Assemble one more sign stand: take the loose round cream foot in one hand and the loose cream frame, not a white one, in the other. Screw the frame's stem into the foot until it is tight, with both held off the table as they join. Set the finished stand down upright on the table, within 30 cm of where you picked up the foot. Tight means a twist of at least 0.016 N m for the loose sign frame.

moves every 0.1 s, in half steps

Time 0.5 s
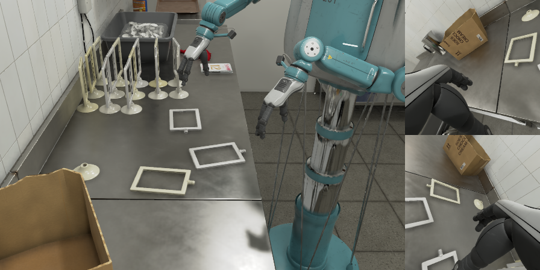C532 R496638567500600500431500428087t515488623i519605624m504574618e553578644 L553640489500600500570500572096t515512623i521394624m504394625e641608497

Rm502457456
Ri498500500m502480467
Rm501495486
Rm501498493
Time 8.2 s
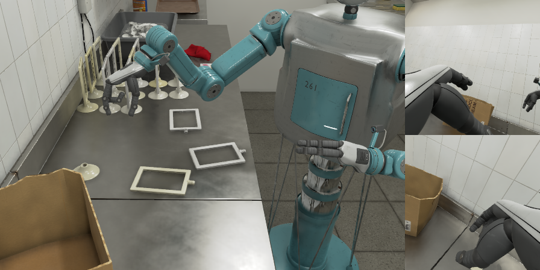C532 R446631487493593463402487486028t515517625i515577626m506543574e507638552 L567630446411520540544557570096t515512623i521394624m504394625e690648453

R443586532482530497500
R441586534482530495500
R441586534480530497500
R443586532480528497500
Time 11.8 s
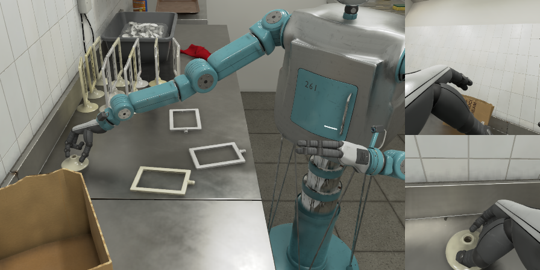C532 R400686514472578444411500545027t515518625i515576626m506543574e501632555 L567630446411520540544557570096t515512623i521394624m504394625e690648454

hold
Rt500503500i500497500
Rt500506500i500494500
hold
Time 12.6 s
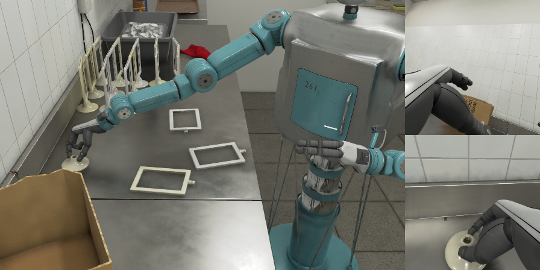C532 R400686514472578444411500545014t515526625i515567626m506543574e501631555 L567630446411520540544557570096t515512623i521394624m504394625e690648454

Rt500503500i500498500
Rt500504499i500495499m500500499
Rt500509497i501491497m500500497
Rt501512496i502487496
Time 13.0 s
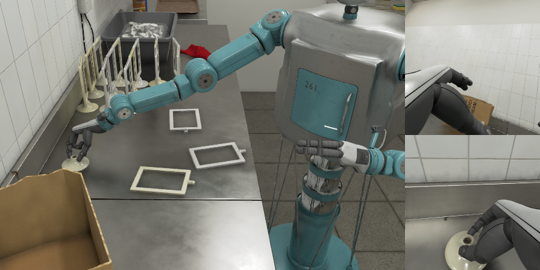C532 R400686514472578444411500545012t515527624i515565626m506543572e501631555 L567630446411520540544557570096t515512623i521394624m504394625e690648454

Rm500500497
Rt501513497i502487497m500500497
Rt501513497i501487496m500500497
Rt501514497m500500497
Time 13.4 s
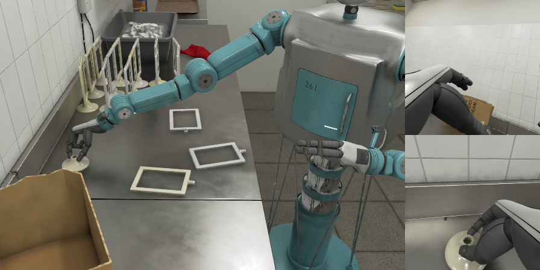C532 R400685514472578444411500545011t515528624i515564625m506544569e501631555 L567630446411520540544557570096t515512623i521394624m504394625e690648454

R500498500m500500497
R508486502i502487496m500500497 L494502502504500502500
R516470505m500500497 L490504504506502504500
R526460507498496500500m500500497 L488506506510504504500
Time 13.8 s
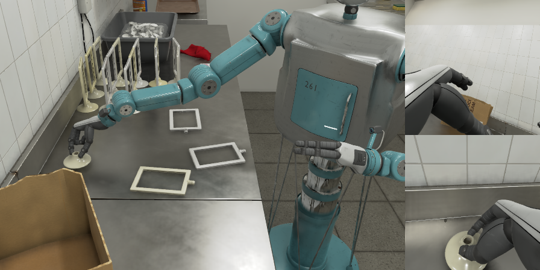C532 R401683514472578444411500545011t515528624i515564625m506544566e504638557 L566631446411518541544555571096t515512623i521394624m504394625e688649454

R544448500494490500500 L484508509514504505500
R564440493488484498500e538558545 L478510513518506507500
R579442485482474497500m500501499e538552551 L475512515520508509500
R589448474478464497500 L473514517522508509500
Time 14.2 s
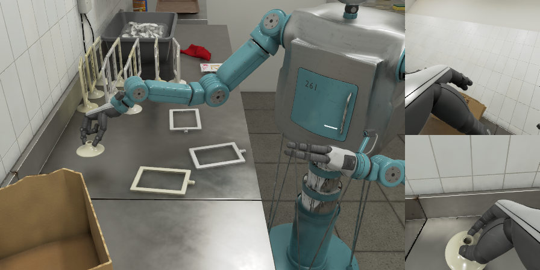C532 R414671513479573435406504535011t515528624i515564625m506544564e512650566 L561632449412508547544549575096t515512623i521394624m504394625e684653455

R595454468474460497500 L469516517526508509500
R595454468474460495500 L467514517528508511500
R595456468474460495500 L467514519526510511500
R593458466472460495500 L467516519526510511500
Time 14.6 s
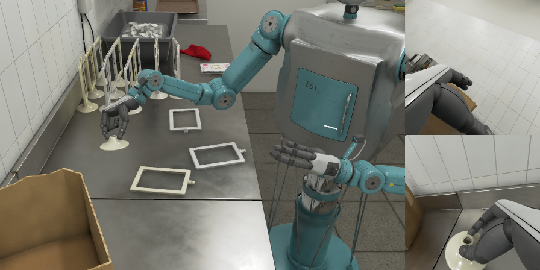C532 R438660505505559419401511502011t515528624i515564625m506545563e519657574 L554635454416489553547535581096t515512623i521394624m504394625e676659458

R593460464472460495500 L467516517526508509500
R593458466474460495500 L467516519528508509500
R595458466474460495500 L467516519526508511500
R595460464472460495500 L467516519526508511500
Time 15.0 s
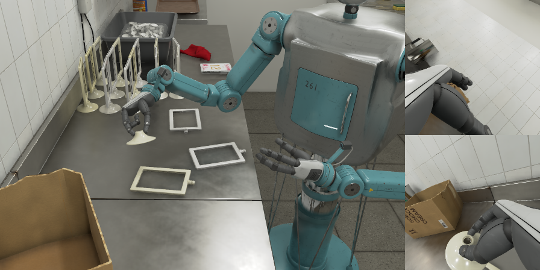C532 R459651498530543415405512472011t515528624i515564625m506545563e524661577 L547638458421472554549523584096t515512623i521394624m504394625e667663462

R595462462472460495500 L469516519526510511500
R595462462472460495500 L469514519526510511500
R595462462472460495500 L469514519526508509500
R595462462474460495500 L469514519524508509500
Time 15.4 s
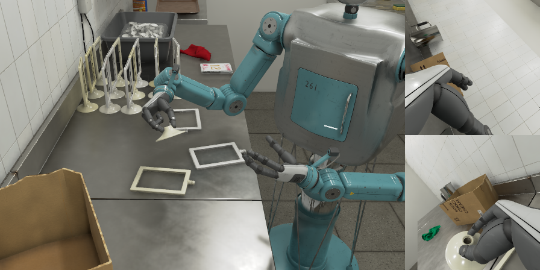C532 R481642490555525420417506444011t515528624i515564625m506545563e529663575 L540640462427455552554510584096t515512623i521394624m504394625e659666465

R595464462474460495500 L471512517522508509500
R593466462474460495500 L473510517520506507500
R587466465476464495500e507504482 L473508517518506507500
R579470467478468497500e504500488 L473506519518506505500
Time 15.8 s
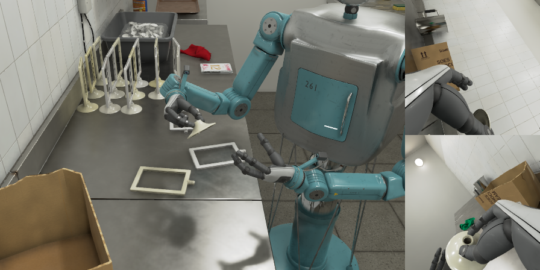C532 R501634483576510436436497424011t515528624i515564625m506545563e532665570 L534642465433443548558501582096t515512623i521394624m504394625e651668468

R571474471480472497500e498498494 L473500517516504505500
R563478473482474497500e498498492 L473496517512504506500
R553482478486478497500e494496492 L475490517508502504500
R541484482488482498500e492496496 L480486513
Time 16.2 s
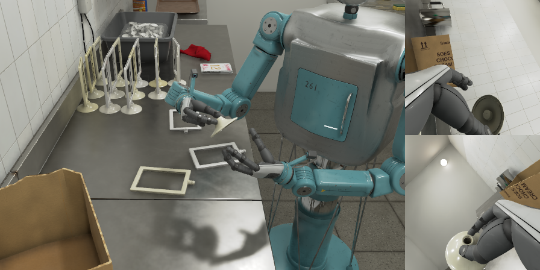C532 R513630479585502448449489415011t515528624i515564625m506545563e532664569 L529641468436437545559497580096t515512623i521394624m504394625e644669472

R524490491e494496500 L490492508
hold
R500500500 L500500500
hold
L498498500500502500500
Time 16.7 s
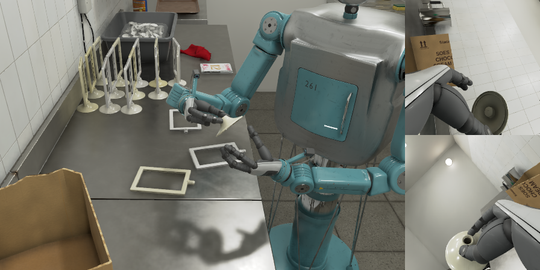C532 R516629478588500452452487413011t515528624i515564625m506545563e531664569 L528640469436437545559496580096t515512623i521394624m504394625e643669473

L490488508
L481478515500502502500
L477474519
L479476517498502502500
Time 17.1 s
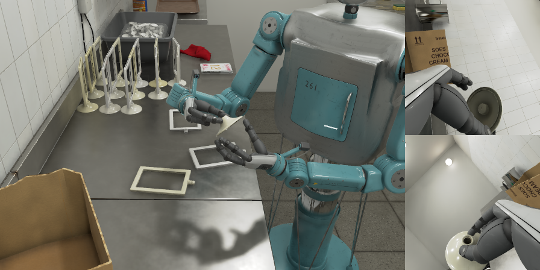C532 R516629478587500452452487413011t515528624i515564625m506545563e531664569 L524635473437437545560497580096t515512623i521394624m504394625e639669474

L484480513500502502500
L488484510500502502500
L492492506
hold
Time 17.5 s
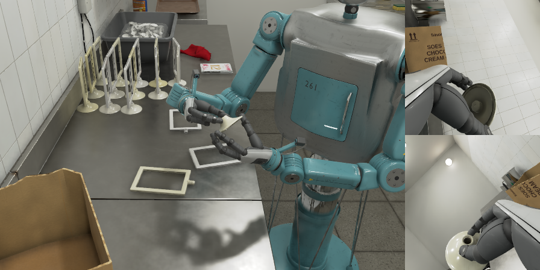C532 R516629478587500452452487413011t515528624i515564625m506545563e531664569 L522633474438436546561498579096t515512623i521394624m504394625e636668475

L500500500
Lt500497501i500503501m500503500
Lt500496501i500505501m500505500
Lt500495501m500505500
Lt500496501i500506500m500505500
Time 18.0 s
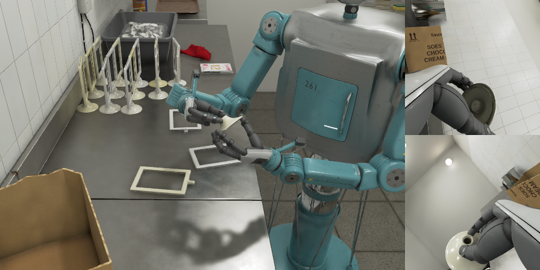C532 R516629478587500452452487413011t515528624i515564625m506545563e531664569 L522633474438436546561498579094t515507624i521400625m504399625e636668475

Lt500494500i500505500m500505500
Li500505500m500505500
Lt500496500i500500501m500505500
Li500499500m500505500
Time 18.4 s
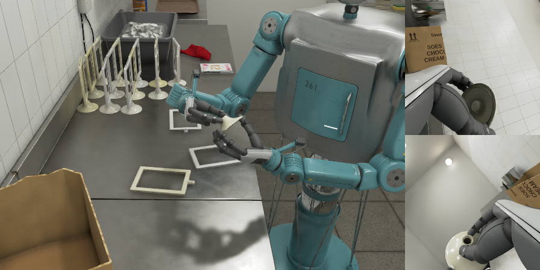C532 R516629478587500452452487413011t515528624i515564625m506545563e531664569 L522633474438436546561498579085t516503624i521402626m504404625e636668475

Lt500501500m500505500
Lt500496500i500502500m500501500
Lt500490501i500505501m500501500
Lt500484501i500508501m500502500
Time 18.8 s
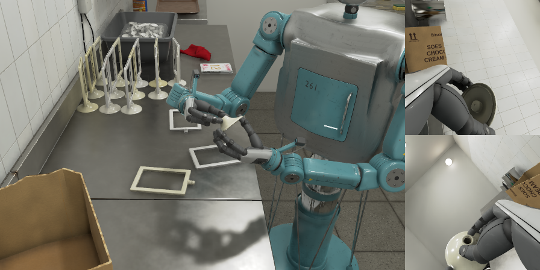C532 R516629478587500452452487413011t515528624i515564625m506545563e531664569 L522633474438436546561498579083t516501624i521403626m504405625e636668475

Li500508501m500504500
Lt500486501i500509501m500506500
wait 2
Rt502510498i502491498 Li499508501
Rt500503499i500497499
